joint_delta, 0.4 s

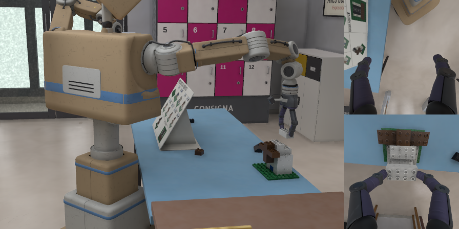R joints 110 52 -129 54 -77 23 44, 413 -569 170, 0 0 -100, 69 72 0, 56, tips 0 -37 146, 0 36 146. L joints 139 35 -116 128 -69 31 150, 309 239 295, 0 0 -100, -86 50 0, 126, tips 0 75 146, 0 -73 147. Torso joints 486. Base. Camera -1145 -1106 629, 80 55 -24, 57 -82 1

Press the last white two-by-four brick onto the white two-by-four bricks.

R478512514518523484516485t500536487i500449477 Lt500501500i500500500 B500500500
